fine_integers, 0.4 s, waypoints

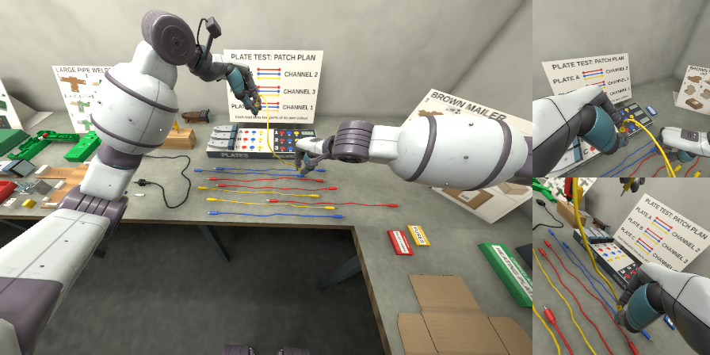R 663 -107 869, 4 7 -100, 92 39 7, 0, tips 20 43 153, 25 69 155, 9 54 81. L 725 57 1071, -18 -52 -84, -97 24 6, 0, tips 22 -44 153, 25 -70 155, 9 -55 79. Base. Camera 222 3 1352, 63 3 -78, 4 -100 0
66315,-10716,86919,17264,26214,1256,0,2017,4295,15270,2508,6886,15519,896,5412,8118,72486,5694,107143,16373,-20501,4166,0,2216,-4392,15273,2488,-6963,15450,894,-5539,7853,0,0,0

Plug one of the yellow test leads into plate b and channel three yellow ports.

71759,-11361,94555,19773,27566,3979,19,2383,5887,14773,2753,5256,14899,896,5510,7863,80333,6177,100896,13731,-21499,3956,0,2472,-5881,14783,2694,-5612,14947,894,-5540,7841,-2,0,2
